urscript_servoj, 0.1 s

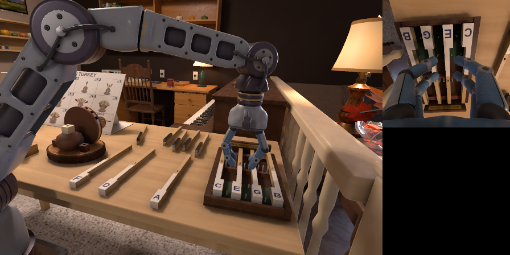R joints 63 31 70 0 79 -154, 598 -558 96, 0 0 -100, -2 100 0, 31, tips 18 -24 147, 18 24 147, -18 23 147, -18 -24 147. Torso joints 116. Camera 77 -564 344, 91 26 -31, 29 -96 3
servoj([1.0944, 0.5375, 1.2241, 0.0039, 1.3796, -2.6887])
rq_move(192)
set_thumb([0.018, -0.024, 0.147])
set_index([0.018, 0.024, 0.147])
set_middle([-0.018, 0.023, 0.147])
set_ring([-0.018, -0.024, 0.147])
set_torso([0.116])

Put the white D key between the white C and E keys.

servoj([1.0624, 0.4001, 1.4447, 0.0056, 1.3057, -2.6513])
rq_move(191)
set_thumb([0.018, -0.023, 0.147])
